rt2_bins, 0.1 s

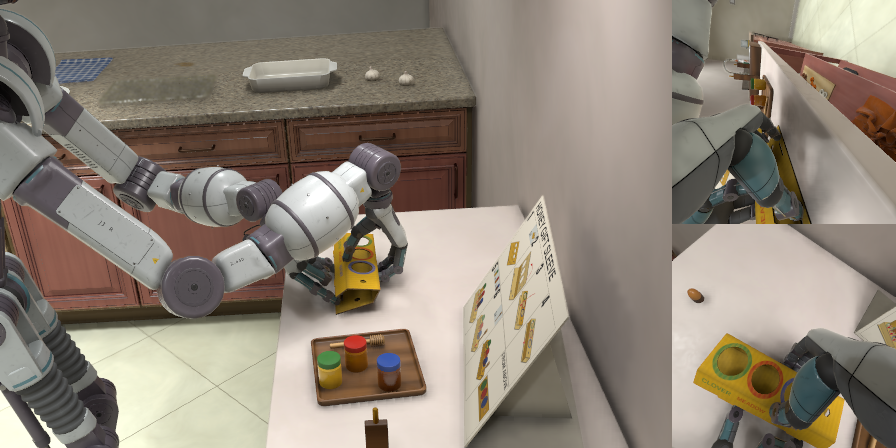R 716 -168 917, -55 21 -81, 80 -17 -58, 55, tips 22 21 152, 30 96 154, 6 96 154. L 644 -164 878, 73 -18 -66, 23 97 -1, 74, tips 18 6 153, 21 -123 154, 9 -54 92. Camera 331 -1685 1815, 19 87 -45, 97 -25 -7

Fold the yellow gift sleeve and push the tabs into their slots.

0 127 128 128 129 128 128 141 128 128 128 128 128 128 128 128 128 128 128 128 128 128 128 127 129 128 128 128 129 128 128 128 128
